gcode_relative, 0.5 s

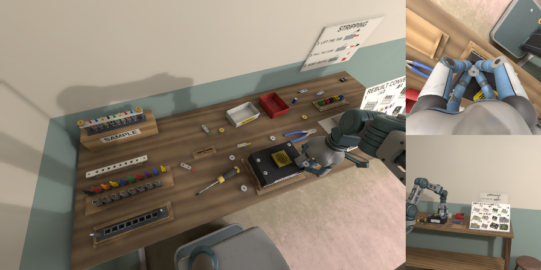R 422 315 106, 0 0 -100, -98 22 0, 17, tips 0 -18 157, 19 0 156, 0 19 157, -18 0 157. Base. Head 70 58. Camera -36 228 697, 18 50 -85, 94 -34 0

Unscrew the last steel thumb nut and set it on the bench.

G91 G1 X-0.4 Y-0.3 Z0.8 A0.1 B0.2 C43.7 S2.4
